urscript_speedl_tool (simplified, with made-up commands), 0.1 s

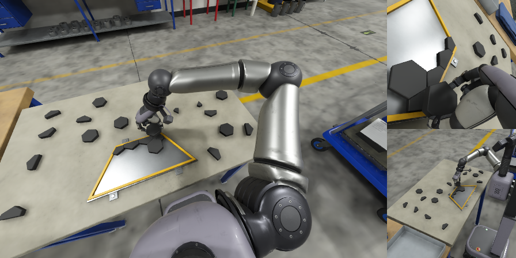R -155 413 262, 13 99 2, -98 13 -14, 34, tips 13 7 105, 14 69 105, 5 37 53, -8 36 47. Base. Head -21 58. Camera 470, 0 85 53, 100 0 0

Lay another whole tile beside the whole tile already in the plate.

speedl(in_tool([0.124, 0.136, -0.008, 0.05, -0.07, -0.46]), a=5)
rq_move(196)
set_thumb([0.000, 0.000, 0.000])
set_index([0.000, 0.000, 0.000])
set_middle([0.000, 0.000, 0.000])
set_ring([0.000, 0.000, 0.000])
set_base([0.000, 0.000, 0.00])
set_head([0.00, 0.00])
